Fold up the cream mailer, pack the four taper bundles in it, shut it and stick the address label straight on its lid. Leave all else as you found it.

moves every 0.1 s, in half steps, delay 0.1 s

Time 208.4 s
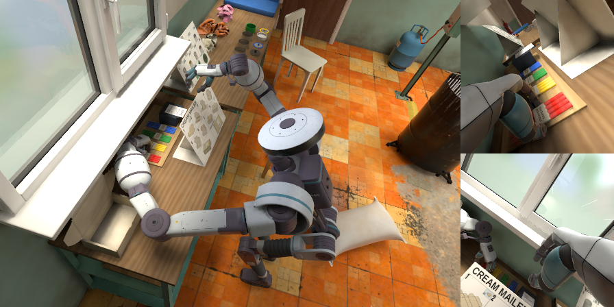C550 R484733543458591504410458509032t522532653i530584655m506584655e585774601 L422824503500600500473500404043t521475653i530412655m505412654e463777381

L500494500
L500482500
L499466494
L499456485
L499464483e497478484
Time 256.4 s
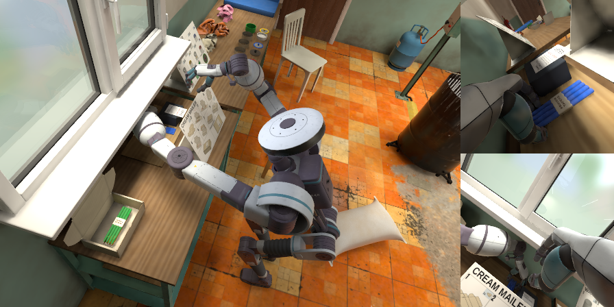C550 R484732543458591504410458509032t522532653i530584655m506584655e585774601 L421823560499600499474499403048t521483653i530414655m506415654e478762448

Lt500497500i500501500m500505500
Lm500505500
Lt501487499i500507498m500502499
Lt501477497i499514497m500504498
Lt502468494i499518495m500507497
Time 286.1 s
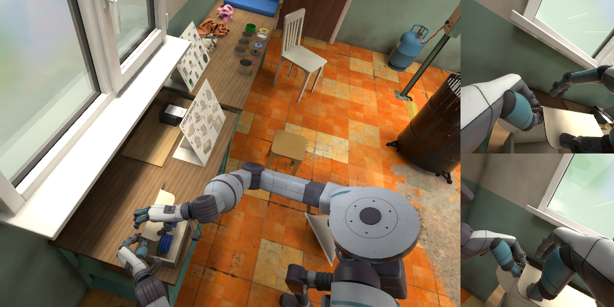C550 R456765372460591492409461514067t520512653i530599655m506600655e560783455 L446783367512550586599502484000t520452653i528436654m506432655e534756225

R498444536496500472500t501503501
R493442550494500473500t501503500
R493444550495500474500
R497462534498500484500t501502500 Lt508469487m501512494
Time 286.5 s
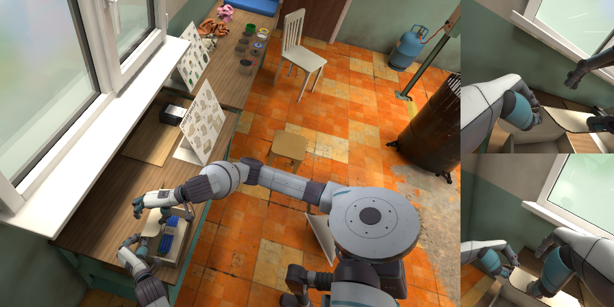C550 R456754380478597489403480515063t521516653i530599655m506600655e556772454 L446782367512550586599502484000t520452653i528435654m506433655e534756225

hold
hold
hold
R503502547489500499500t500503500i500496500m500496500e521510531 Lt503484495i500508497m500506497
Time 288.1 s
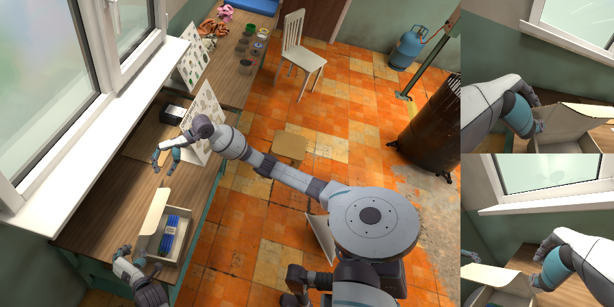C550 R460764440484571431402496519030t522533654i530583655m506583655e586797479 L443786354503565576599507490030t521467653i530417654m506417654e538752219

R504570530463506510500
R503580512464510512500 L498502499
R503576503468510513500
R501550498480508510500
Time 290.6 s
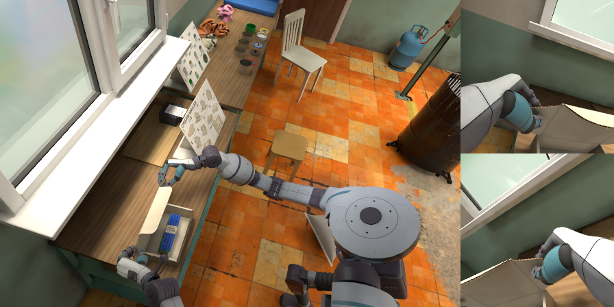C550 R461786434450545426416495554000t521548653i529564655m506568654e605830466 L443786357488565575599504512004t521457653i529433655m506432655e537755221

R520500496498538501500 L510502512504470501500t502486496i500506497m500505498
R519500495500538500500m501492496 L510502514506470500500t503478492i500510495m500508496
R519502495500540500500 L511502516506470500500t503478492i500510496m501510496
R516502491498540501500 L513502517507470502500
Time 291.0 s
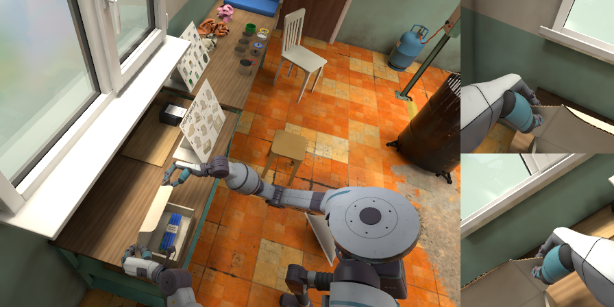C550 R464786434432545442433496574000t521548653i529565655m506568654e607838457 L445786359472562573594504532000t521453652i530436653m506432655e535759225

R515502487498538501500e492534434 L515504517507468502500i499510496m501510496
R514502484500538500500e487528433 L518504518509468502500m500511495
R512502478500538500500e483526426 L521504521509466504500
R510502470498538501500e478524421 L524506525509466504500
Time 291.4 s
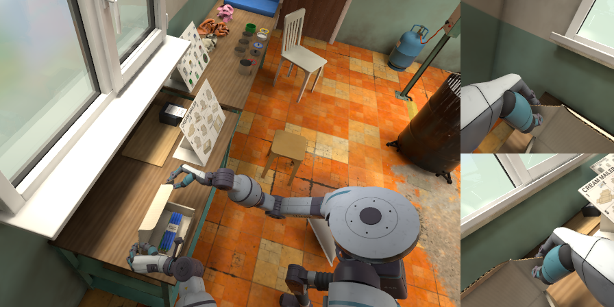C550 R467786433419544461455497589000t521549653i529565655m506568654e606844444 L447786361455558568585504553000t520453652i529436653m505433655e531764231

R508502462498538501500e474514439 L527506528512466505500
R504502457498536501500t503521492i499481492e470500461 L528508532512466505500
R497502451500532500500e464490477 L526508540510466506500i500512495m501506497
R490502449500526500500e460482484 L522508548508472506500
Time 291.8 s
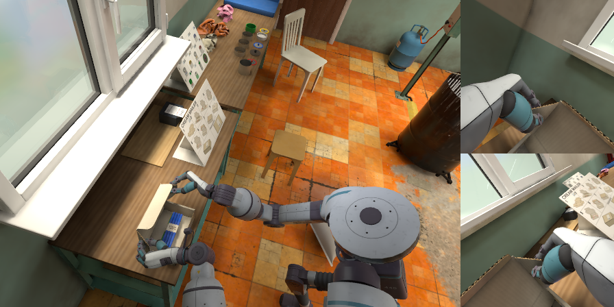C550 R469786427411542482479498598000t521549653i527566656m506566653e601846435 L451786366437550560570502571000t522453652i529434654m506437653e525770243

R489504460499516498500i502481492m500496498e470486490 L513506538505484505500e480534562
hold
hold
L502504514500504500500
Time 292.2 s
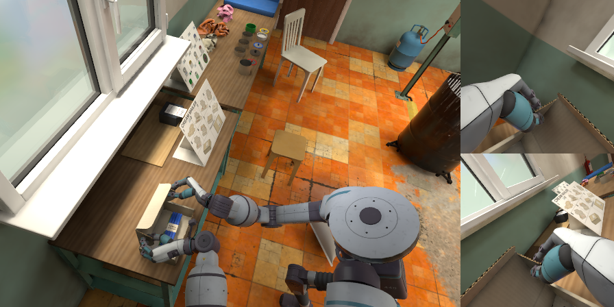C550 R469786424410542491489498599000t524549653i531569656m506566653e597844433 L452786368431547554563502578000t524453652i530432654m506435653e523774250

hold
R493502490500492500500t499516494i498483494m500498499 Lt500485495i499511496m500505499
R496502495502486499500t499505498i499494498m500499500 L502506506502512501500t500495499i500504499m500502500
R501502502502480499500t500499500i500501500m500501500 L501506498503520503500t500501500i501500500m500499500
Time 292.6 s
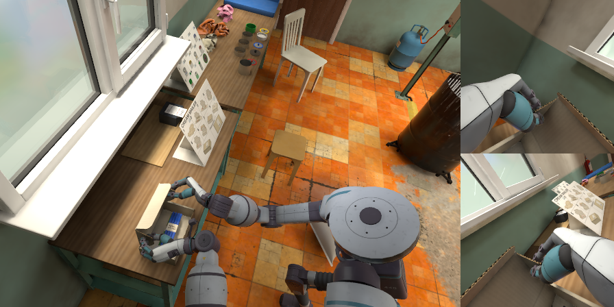C550 R469787424410543489487498599000t524549653i531570657m506566653e598844434 L453786369431547555564503577000t524453653i529431655m506435654e523774249

R502500508502476499500 L500506492503522503500i501500500
R504500513500476500500t500499500 L499504488503522503500t499501499i500500499m500499499
R507500517500478500500i500499500m500501500 L498504484503522503500i499500499m500499499
R512498520502480499500t500497500i500502499m500503500 L500500479503520503500t499503500i499498500m500497500e527488442
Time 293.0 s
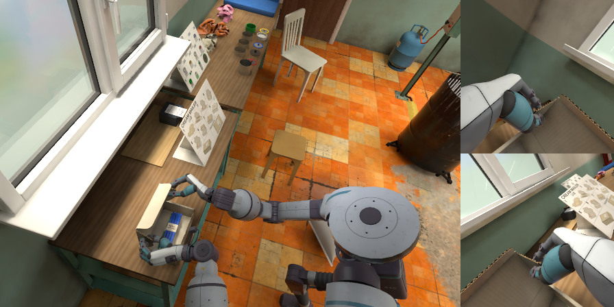C550 R470787427413543476473497596003t524547653i532572657m506568653e603844442 L453787367439544565574503567003t524454652i530429655m506433653e528774239

R524488526502480499500t499494500i500508499m500508500e535490557 L509488464502518501500t499507501i500493500m500490501e533478434
R539478537502482499500t498491500i499510497m500512500e539486564 L515476450501516502500t499511501i500488500m500487501e541470424
R544472539502482499500t498489500i499510498m500515500e541482565 L515470442499518502500t499512501i500489500m500485500e546468420
R538474537506482498500t498488500i499508499m500513501e537478566 L510474447494520502500t499513500i500490500m500486500e544466427
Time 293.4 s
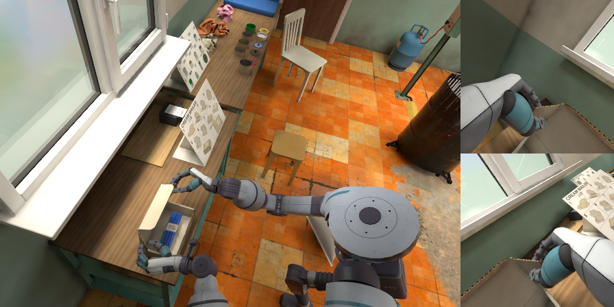C550 R476783432416543466461496592023t523538653i531581654m506581653e610842454 L455784358446543572581504558026t523465653i530418655m506419654e536769226

R518480532513476496500t499488500i499508501m500511501 L495480462487524504500t499512500i500491500m500489501
R500484529519472495500t499489500i499509501m500509501 L485484475481528507500t499512500i500490500m500490501
R492484529521470494500t500489500i500510500m500510500 L479482483477532508500t500512500i500489500m500491500
R493484527523468493500t500489500i500510500m500510500 L479482483477532508500t500512500i500489500m500490500
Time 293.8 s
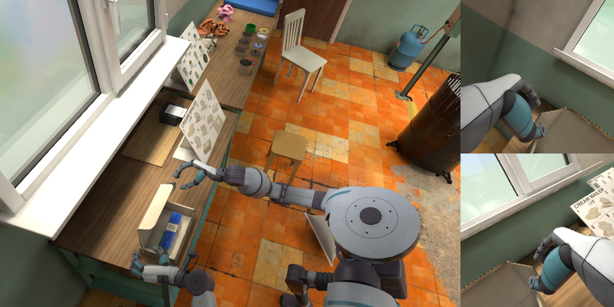C550 R478780438425550458445487582049t521524653i530592655m506594654e615834468 L454781352458551575590513541054t521480653i530406655m506405655e542762216

R494484524523468493500t500489500i500510500m500510500 L481480483477532508500t500507500
R493482525523468493500t500493500m500505500 L481484483479530508500t500503500i500496500m500496500e516460477
R491482526522468496500 L479482485479532508500e512456482
R491484526522468496500 L479482485477532508500m500499500e509458487
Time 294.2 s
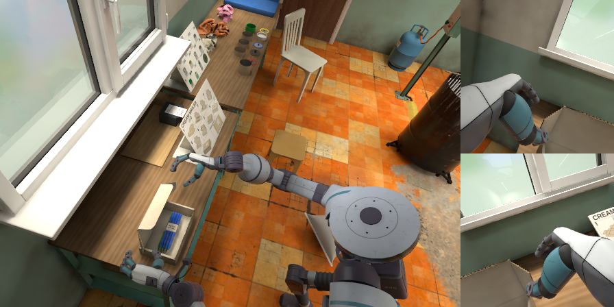C550 R477776443437561452428477565069t521514653i530602655m506603654e617821482 L451777349472560575596523518068t521487653i530398655m506398654e545755212

R486490518523468493500 L479486493477532508500e499458498
R480490512523468493500 L478490502478532510500e490456509
R475498507523468493500 L476496509477532508500
R472500504522468496500 L475498513477530508500
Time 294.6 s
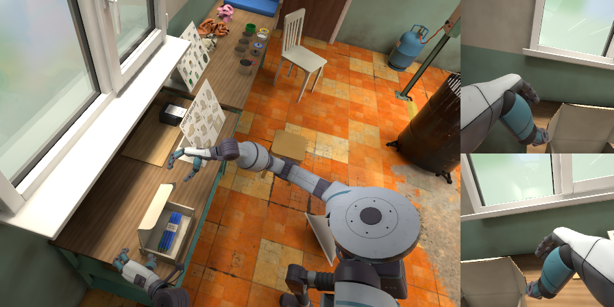C550 R474775445451571450415471543069t521514653i530602655m506603654e615810491 L447776348484571569595529492068t521487653i530398655m506398654e544746213

R471498500522468496500 L476496517477530508500
R471498500524470495500e466450512 L478500517477530508500
R471498500524470495500 L476498517477532508500
R471500500523470493500 L478498517477532508500e472470539
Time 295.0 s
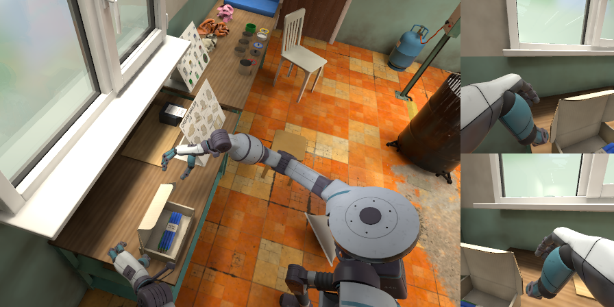C550 R469775445463580453407468519069t521514653i530602655m506603654e608800493 L443776351494580559589531467068t521487653i530398655m506398654e539737219

R471502500523468493500 L478498517477530508500e472484539
R470500498524468495500 L478500517478530510500e470494542
R473502493524470495500 L483502519478532510500
R478502488524470495500 L490504524477532508500
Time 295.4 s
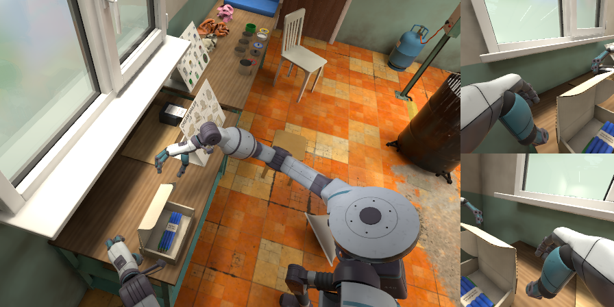C550 R464776445476589460405471492069t521514653i530602655m506603654e598792491 L438776354500589546578529444068t521487653i530398655m506398654e533736228

R481506483523470493500 L495508526477532508500
R480508481523470493500 L496508528479532508500
R480508481523470493500 L496508528480530510500
R480508481524468495500 L495510526477530508500
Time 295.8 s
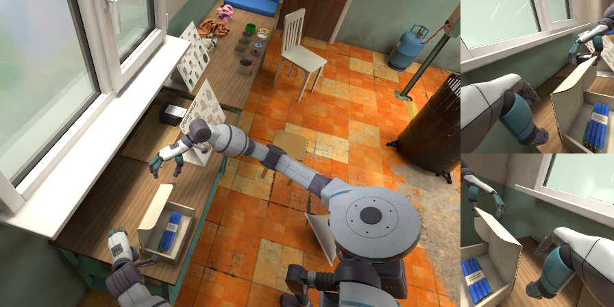C550 R460778441487595472408478468069t521514653i530602655m506603654e588786487 L437778359504595532561523424068t521487653i530398655m506398654e526737238

R482506480524468495500 L495510526477530508500e473488558
R481508478523470493500 L496508530477530508500
R484510471523470493500 L502510535478530510500
R486510465524470495500 L509512539478530510500
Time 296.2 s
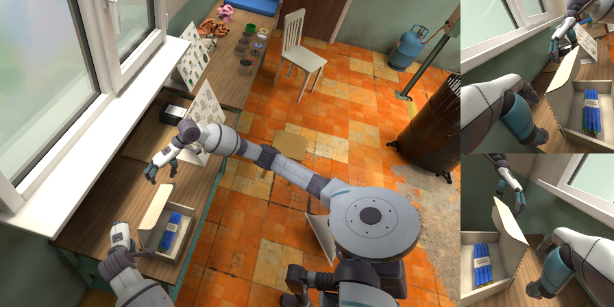C550 R457780437495599485417488445069t521514653i530602655m506603654e578779481 L437780364503599515542513410068t521487653i530398655m506398654e520736250

R489514453524470495500 L516514543477532508500
R490512451521472494500 L521512546479530508500
R495508466513482496500 L516510533485518506500
hold
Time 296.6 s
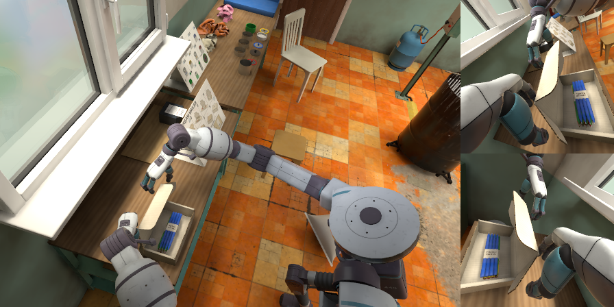C550 R455782429500600499429499430069t521514653i530602655m506603654e571775474 L440783372500600501524501403068t521487653i530398655m506398654e516734261

hold
hold
R500500500500500500500
hold
hold
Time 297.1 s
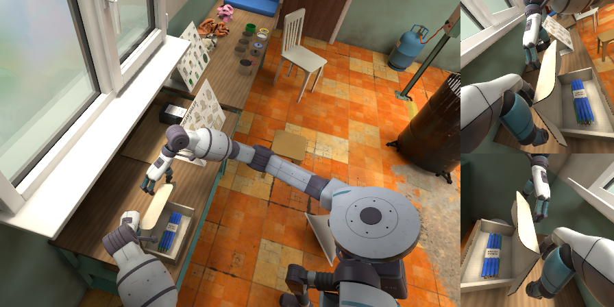C550 R456782429499600499429499429069t521514653i530602655m506603654e571775474 L440783372499600501524501403068t521487653i530398655m506398654e516734261

L499500498
R500500500
hold
hold
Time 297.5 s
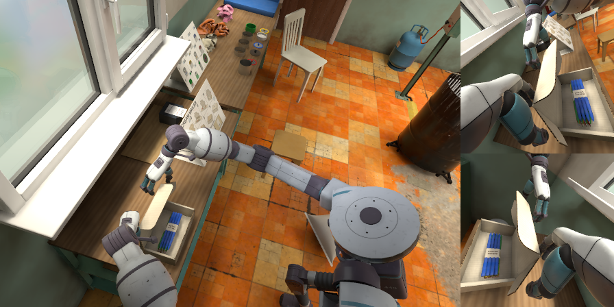C550 R456782429499600499429499429069t521514653i530602655m506603654e571775474 L440783372499600501524501403068t521487653i530398655m506398654e516734261

R512502482499506502500 L518502503504494501500e505492482
R526502466495514505500 L538502508506486500500e516484460
R530502460494522508500 L544500510509476502500
R524500466493528510500 L541498513509472504500
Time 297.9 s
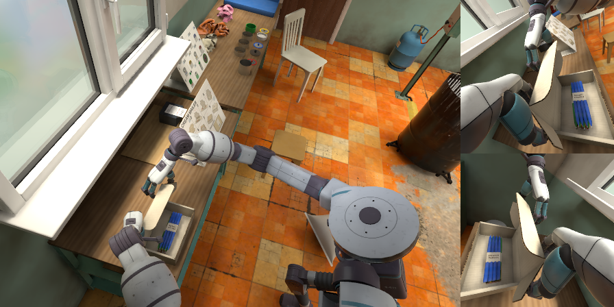C550 R459783424496600497423495436070t521513653i530602655m506603654e575779477 L445784373498600504533505406069t521487653i530398655m506398654e519732255

R519506465493524510500 L538504516512474505500
R519510465491518513500t501502500 L536508517516482506500t501498500
R530516473487506520500e551548527 L539514506523494508500
R541522482482496526500t502504500 L543522490530504512500t503497500
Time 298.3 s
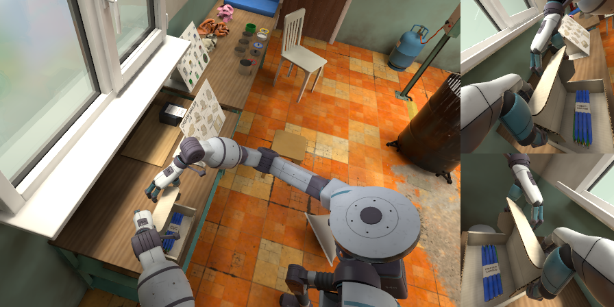C550 R464784417486599492417484447071t520511653i530602655m506603654e582786481 L452785376492599515544516412070t519488653i530398655m506398654e522731247

R547528491479488529500 L546528481533510514500t503496500e533552420
R547532491479484529500t503503500 L544530479533514514500t504496500
R544538494479480527500t503503500 L538534481532520512500
R538542495479478522500t503503500 L534542482531524508500
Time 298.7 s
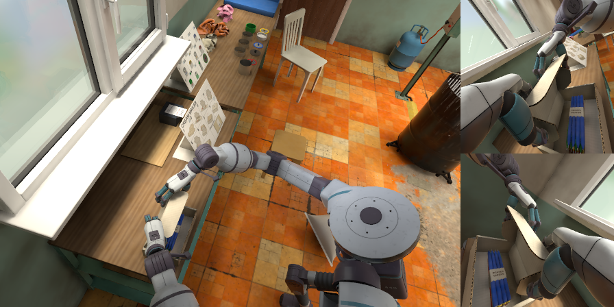C550 R473789415468592476428460443069t521513653i530603655m506603654e598800487 L461790374485592536532539414069t521487653i530397655m506398654e529743232

R531546500481474520500 L526544482529526506500e525600464
R525544499484472517500 L518542482524526506500t502497501e523596477
R515530502488480510500t502502500 L509528489516518504500e514566490
R504514501495492504500
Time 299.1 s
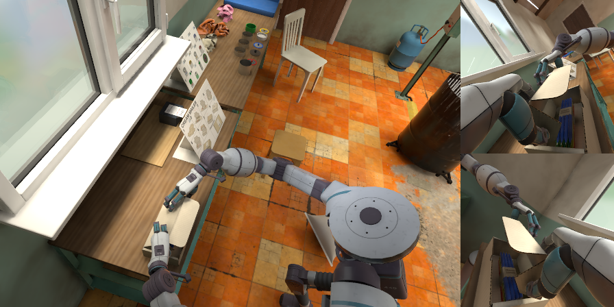C550 R478796415463584461443446438069t522514653i530604655m506603654e608810486 L466797371488585552517553417068t523486654i530397655m506398654e534760226

Ri500498499 Lt500498500i500501500
Lt499499500
Rt500501500i501497499
R501500502t500499500i501499500m500501500 Lt499501500i500498500m500498500
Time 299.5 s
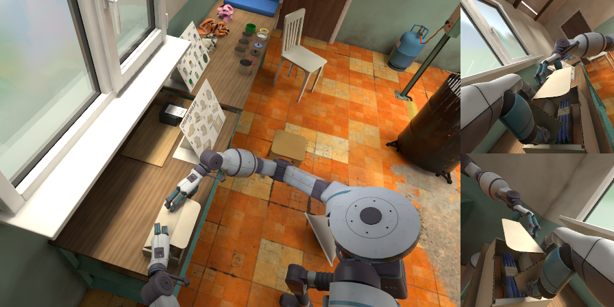C550 R478796415464584460443446438069t522514653i530603654m506603654e608811486 L466797371489584553516554417068t523486654i530398655m506398654e534761226

R515486517t500495500i501503500m500505500 L502500499t498505500i500494500m500494500
R527470530t500490500i500508500m500508500 L505498496498500499500t498510499i500491500m500491500
R530462533500504494500t500488500i500510500m500509500 L509496495t499512499i500492500m500492500
R523466523500506485500t499493500i499507500 L512496497i500494500
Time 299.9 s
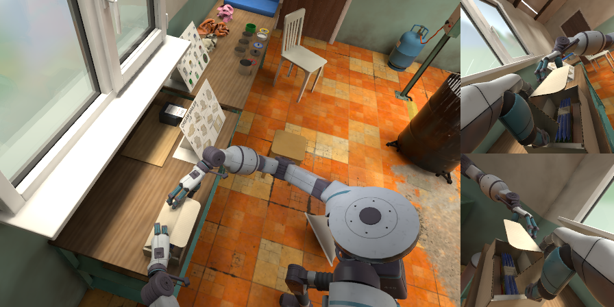C550 R482792419464585461442447438086t522505653i530611654m506610654e611808490 L467796371489585552517553417086t521495653i530389655m506389654e534760226

R512474513499512475500i500502500 L509498495498500499500t501503500
R503478503500516469500t500501500 L507498496t501499500
R501480502500518465500t500501500 L505496496498500501500i501500500
R502480501500516465500 Li501501500
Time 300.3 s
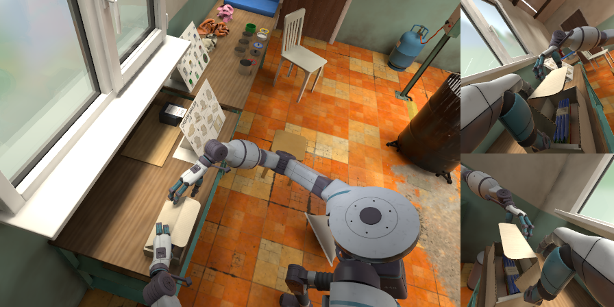C550 R484787421478591464427460445090t522503653i530613654m506613654e607800493 L468796370490585551517552416091t521498653i529385655m506388654e535758225

R502480501500516465500
R501482502501518466500 Li501502500
R500480500501518466500
R502482499500516465500e465454500 Li501502500
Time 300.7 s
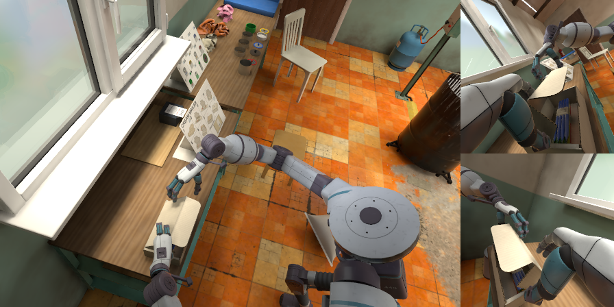C550 R485784421497594465413480454090t522503653i530613654m506613654e600792493 L469796370489585551517552416091t522498653i530385654m506388654e535758225

R500482500502516464500 Li500503500
R501482502503516466500
R502484501501518466500
R502484501501518466500
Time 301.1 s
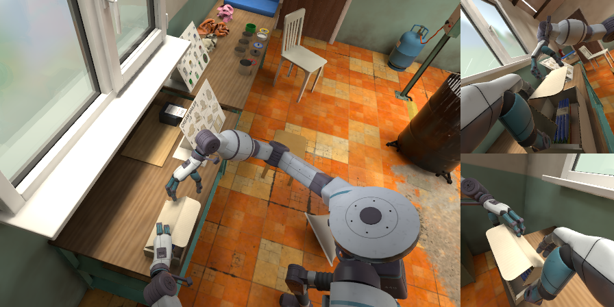C550 R486780422516592466406504465090t522503653i530613654m506613654e593783492 L469796370489585551517552416090t522497653i530386654m506388654e535758225

R498488494506518469500 Li500503500
R494490487511520474500
R491496476518524482500
R489500468524526489500
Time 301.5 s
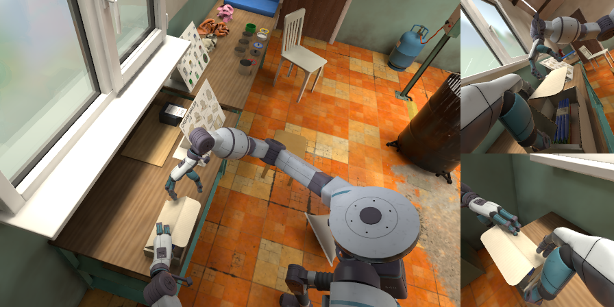C550 R486779419529590468405523480090t522503653i530613654m506613654e586777488 L469796370489585551517552416090t522497653i530387654m506388654e535758225

R488504464526526490500
R485504463528526490500 Li501503501
R485504463528526490500
R485504463529524492500
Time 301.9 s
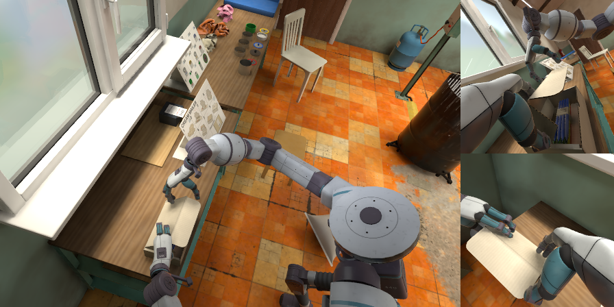C550 R484780413531593480405532503090t522503653i530613654m506613654e577770483 L469796370489585551517552416090t522497653i530387655m506388654e535758225

R485506463529524492500e452460462
R486504465526524490500e454452463
R492502477517516493500e471460477 Li500503500
hold
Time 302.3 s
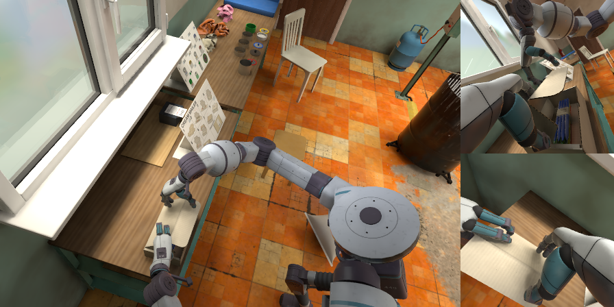C550 R481781406534594491409535523090t522503653i530613654m506613654e568762476 L468796370490585551517552416090t522497653i530387655m506388654e535758225

hold
hold
R504510486502500506500t500501500i500499500m500498500e507492509
R509518473503500512500e513484517
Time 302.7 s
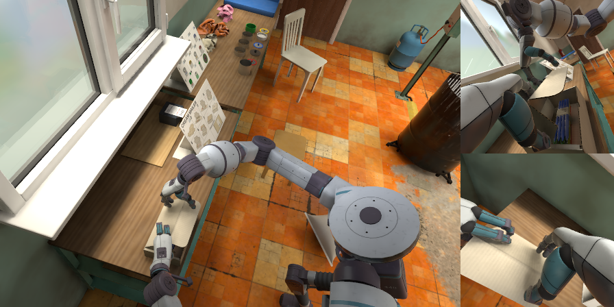C550 R482781406533594491409534524090t522503653i530613654m506613654e569761476 L469796370489585551517552416090t522497653i530387654m506388654e535758225

R514522467504500513500m500499500e513492515
R513522471504500513500 L499498498
R510524478501500512500 L489480484
R511522487501500510500 L478462473498502501500
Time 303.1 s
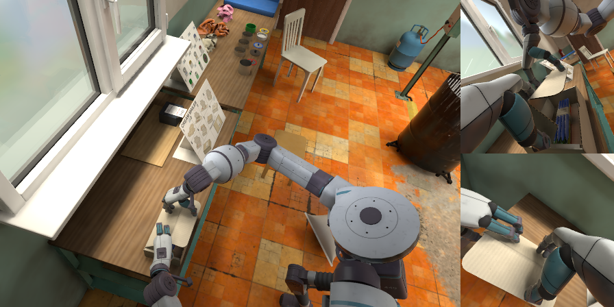C550 R484786400524597494406524524088t521504653i530612654m506612654e571761478 L468795369490585551517552416089t522497653i530389655m506388654e535758224

R509514493502500506500 L469460478492506500500i500501500
Rt500501500 L468472497484510501500i500498500e477470529
R500504500m500498500 L465488514475516501500e458462558
Rm500497500 L461496525469520500500
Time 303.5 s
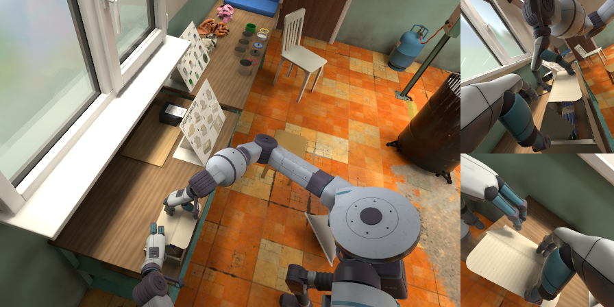C550 R485787399521598495405521525089t521504653i530612654m506613654e572762479 L462789366492590543511544411089t522497653i530388655m506388654e531753229

L463502531466522499500
L463502531465522500500
Rm500498501 L465502531465522502500
Rt500501501 L465502531465522502500e456456608
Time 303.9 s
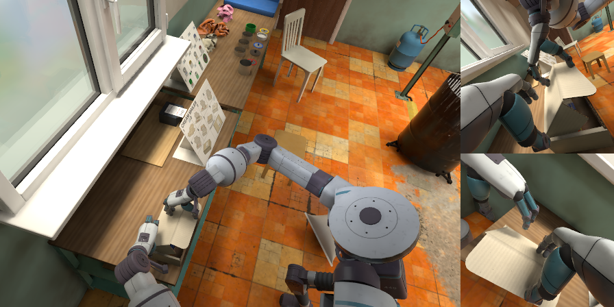C550 R485788399521598495405521525089t521504653i530612654m506612654e572762479 L454790371499598522497521402089t522497653i530388655m506387654e521747248

Rm500497501 L465504531465522502500e463456610
Rt500501500 L462506536467520501500e470462614
L461524555478512502500
Rt500499500i500497501m500498500 L461544574
